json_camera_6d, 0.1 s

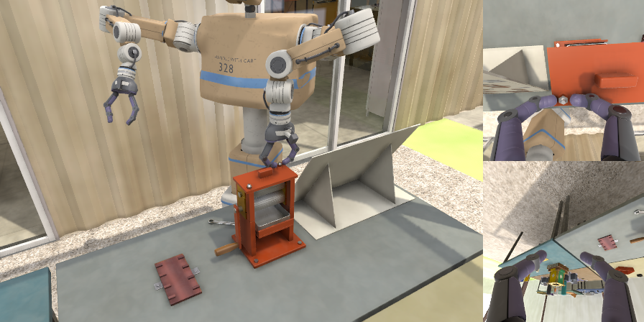R -427 -144 1228, -14 99 -3, 97 13 -19, 54, tips 0 -35 146, 0 35 146. L 115 16 1060, 5 87 49, -90 25 -36, 18, tips 0 18 130, 0 -17 130. Base. Camera 788, -5 -87 -49
{"right": {"position": [-0.427, -0.144, 1.228], "rotation": [0.186, 0.051, 0.981, 0.973, 0.131, -0.191], "gripper": 0.054, "thumb": [0.000, -0.035, 0.146], "index": [0.000, 0.035, 0.146]}, "left": {"position": [0.115, 0.016, 1.060], "rotation": [0.437, 0.419, -0.796, -0.898, 0.251, -0.361], "gripper": 0.018, "thumb": [0.000, 0.018, 0.130], "index": [0.000, -0.017, 0.130]}, "base": [0.000, 0.000, 0.000]}

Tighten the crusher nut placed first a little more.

{"right": {"position": [-0.427, -0.144, 1.229], "rotation": [0.187, 0.052, 0.981, 0.973, 0.130, -0.192], "gripper": 0.054, "thumb": [0.000, -0.035, 0.146], "index": [0.000, 0.036, 0.146]}, "left": {"position": [0.115, 0.016, 1.060], "rotation": [0.438, 0.419, -0.795, -0.898, 0.251, -0.362], "gripper": 0.012, "thumb": [0.000, 0.014, 0.130], "index": [0.000, -0.012, 0.130]}, "base": [0.000, 0.000, 0.000]}
